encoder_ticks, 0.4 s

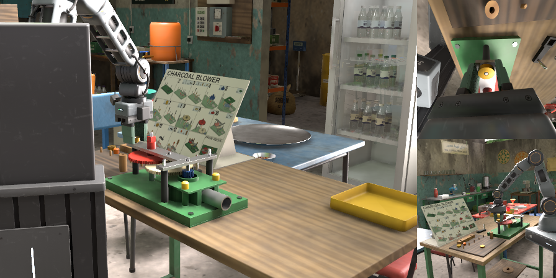R joints 41 10 128 0 42 -79, 322 -226 130, 1 -1 -100, 62 -78 1, 34. Torso joints 474. Base. Camera -1087 -109 474, 95 -22 -24, -22 -97 1
2512,2158,3499,2048,2527,1145,34,474,0,0,2048

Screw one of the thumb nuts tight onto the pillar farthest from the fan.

2510,2158,3498,2046,2527,607,34,474,0,0,2048
